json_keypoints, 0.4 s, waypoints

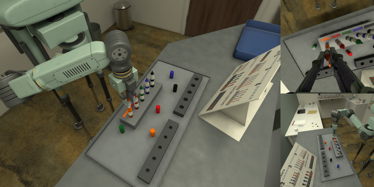R 605 -23 171, 1 0 -100, 9 100 0, 14. Base. Camera 934 -261 707, -46 42 -78, 73 69 -5
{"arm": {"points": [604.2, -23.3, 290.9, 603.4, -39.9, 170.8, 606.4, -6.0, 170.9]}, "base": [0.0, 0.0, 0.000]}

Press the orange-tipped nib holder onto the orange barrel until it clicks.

{"arm": {"points": [603.0, -22.3, 287.6, 602.1, -35.8, 167.6, 604.4, -9.7, 167.5]}, "base": [-0.4, -0.4, 0.000]}
